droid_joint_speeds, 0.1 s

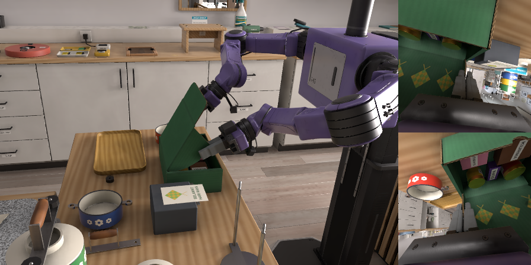R joints 86 38 82 117 -115 -92 117, 553 -81 149, 70 1 -71, 3 100 3, 6. L joints 89 44 65 126 -143 -98 141, 538 137 133, 90 8 -43, -11 99 -3, 6. Torso joints 748. Base. Camera 705 1000 603, -16 -89 -42, -99 16 3

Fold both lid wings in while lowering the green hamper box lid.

[-0.18, 0.04, -0.15, 0.13, -0.66, -0.04, 0.31, 0.96, -0.26, -0.10, -0.16, -0.12, -0.56, -0.31, 0.42, 0.96, 0.000, 0.000, 0.000, 0.00]
